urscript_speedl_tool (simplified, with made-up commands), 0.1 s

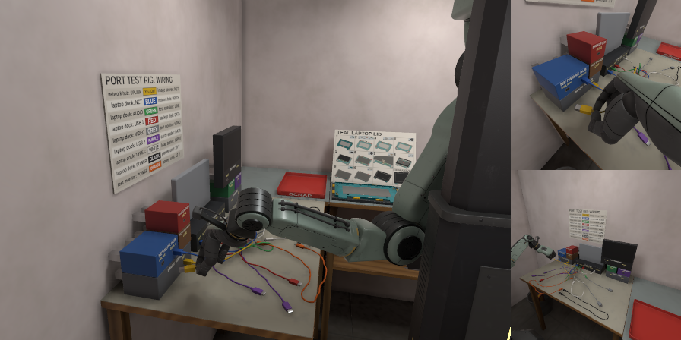R -133 457 719, -44 89 -10, -11 5 99, 0, tips 22 46 129, 25 65 131, 8 53 81, -13 50 72. Base. Camera 545, 0 27 96, 100 -1 0

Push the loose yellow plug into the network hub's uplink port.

speedl(in_tool([0.047, 0.030, 0.034, -0.44, 0.12, 0.86]), a=5)
rq_move(255)
set_thumb([-0.001, -0.023, 0.011])
set_index([-0.002, 0.021, 0.016])
set_middle([0.000, 0.000, 0.000])
set_ring([0.000, 0.000, 0.000])
set_base([0.000, 0.000, 0.00])
